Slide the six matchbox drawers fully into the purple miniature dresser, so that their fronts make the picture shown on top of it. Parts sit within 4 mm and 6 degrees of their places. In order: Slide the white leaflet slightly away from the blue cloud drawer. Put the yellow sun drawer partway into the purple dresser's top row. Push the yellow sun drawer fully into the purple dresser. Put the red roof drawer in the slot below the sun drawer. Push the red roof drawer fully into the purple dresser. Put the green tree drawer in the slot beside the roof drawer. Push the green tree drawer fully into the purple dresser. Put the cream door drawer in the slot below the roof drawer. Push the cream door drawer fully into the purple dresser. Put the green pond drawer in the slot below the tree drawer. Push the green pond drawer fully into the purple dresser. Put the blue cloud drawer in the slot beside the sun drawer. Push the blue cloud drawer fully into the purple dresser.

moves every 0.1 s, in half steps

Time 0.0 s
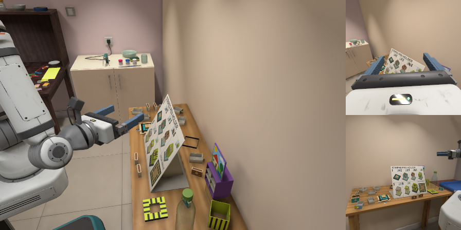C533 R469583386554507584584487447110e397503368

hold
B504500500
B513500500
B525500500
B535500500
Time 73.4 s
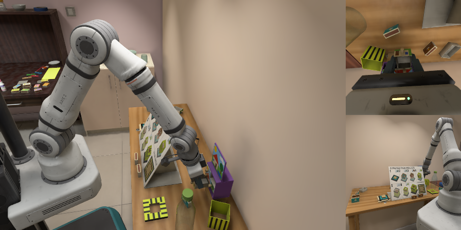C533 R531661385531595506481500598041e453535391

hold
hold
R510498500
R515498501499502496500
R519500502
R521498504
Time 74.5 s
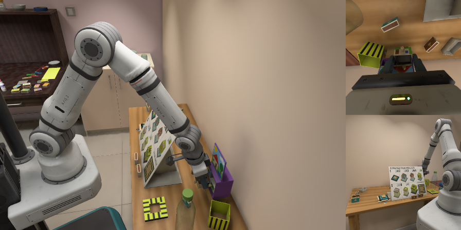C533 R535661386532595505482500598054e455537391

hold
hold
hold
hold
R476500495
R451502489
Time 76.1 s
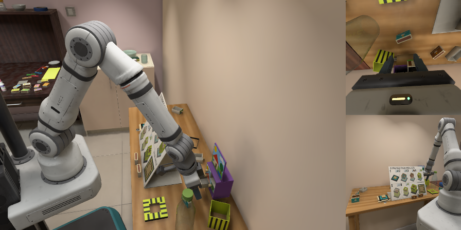C533 R529662377531595506481500598055e453536387

R553498512
R541500510
R525498505501502496500
R519496502
hold
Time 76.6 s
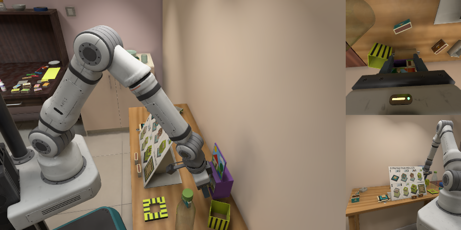C533 R535662378530595506480500598055e457538387

hold
R506498499
R491494498
R469486496
R452474493500504498505
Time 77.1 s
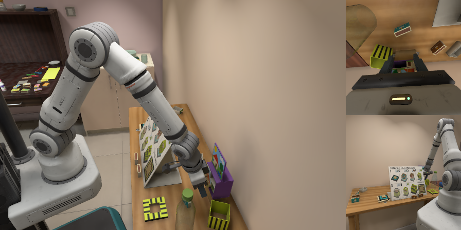C533 R531660378532595506481500598055e454536387

R463448497500506500500
R483424505500508500500
R495400515500510500500
R498390521502512500500
R499404537500512500500
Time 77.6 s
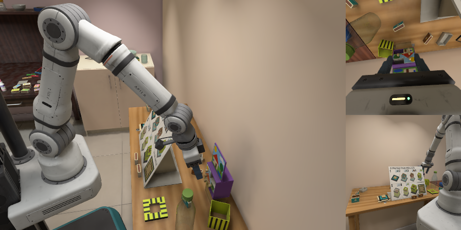C533 R527636381533594503490500600060e436526392

R501428557500510500500
R505462585500510502500
R505488605500510502500
R503504618500510500500
R502510622502512500500
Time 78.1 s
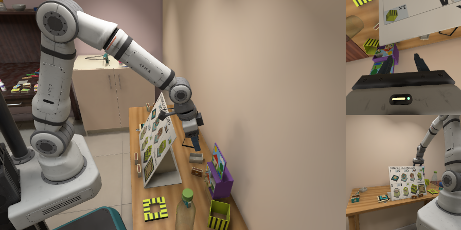C533 R528629403533595499499501600060e431524400

R498512623502514500500
R496512623502514500500
R494508624502518500500
R492504624500520500500
R488502623500522500500
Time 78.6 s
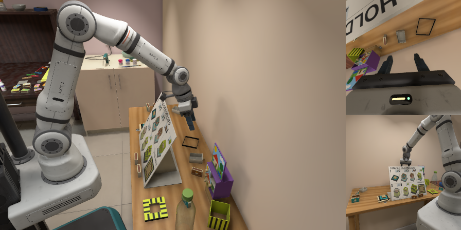C533 R527631440533594494517501599060e435527413

R485498621502524500500
R483500620502526500500
R481508620500524502500
R481520620500520500500
R481528618502518500500
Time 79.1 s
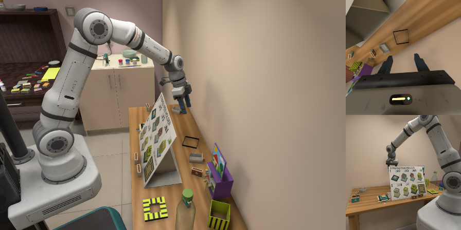C533 R522634473531594487537501593060e440533429

R480534616502516500500
R480540614500514500500
R480546612500510500500
R480550612502508500500
R481552610502508500500
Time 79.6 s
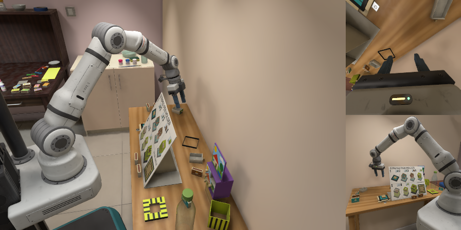C533 R517646504530594484548500588060e445547450

R481554608500508500500
R483556607500506500500
R482558606500506498500
R483556599502506498500
R485550589502504500500
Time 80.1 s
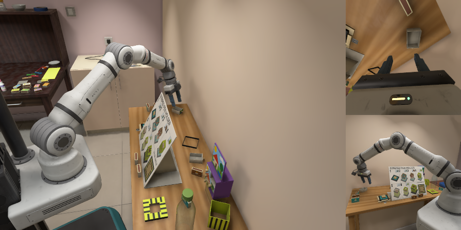C533 R513661533529594481553500584060e448570471

R488536564
R492524540
R495512524
R498506513500502500500
R502504508
